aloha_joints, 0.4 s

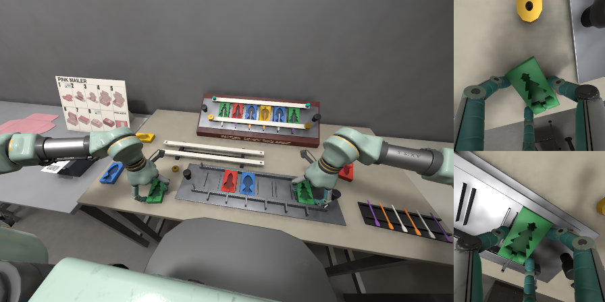R joints 88 51 -100 119 -126 96 -51, 424 -240 30, 0 0 -100, 0 -100 0, 66, tips 0 -46 147, 33 20 146, -33 20 146. L joints 93 72 -109 131 -128 92 -46, 345 335 22, 0 0 -100, 19 -98 0, 68, tips 0 42 147, 36 -22 147, -36 -22 147. Torso joints 356. Base. Camera 104 14 541, 68 11 -73, 16 -99 0
[1.623, 1.250, -1.908, 2.286, -2.228, 1.602, -0.804, 0.48, 0.000, 0.042, 0.147, 0.036, -0.022, 0.147, -0.036, -0.022, 0.147, 1.537, 0.897, -1.742, 2.073, -2.194, 1.684, -0.899, 0.46, 0.000, -0.046, 0.147, 0.033, 0.020, 0.146, -0.033, 0.020, 0.146, 0.356, 0.000, 0.000, 0.000]

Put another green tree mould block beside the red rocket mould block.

[1.628, 1.250, -1.905, 2.289, -2.225, 1.610, -0.805, 0.37, 0.000, 0.035, 0.145, 0.030, -0.016, 0.145, -0.030, -0.016, 0.145, 1.620, 0.936, -1.722, 2.102, -2.141, 1.755, -0.929, 0.52, 0.000, -0.048, 0.147, 0.038, 0.023, 0.146, -0.038, 0.023, 0.146, 0.356, 0.000, 0.000, -0.001]
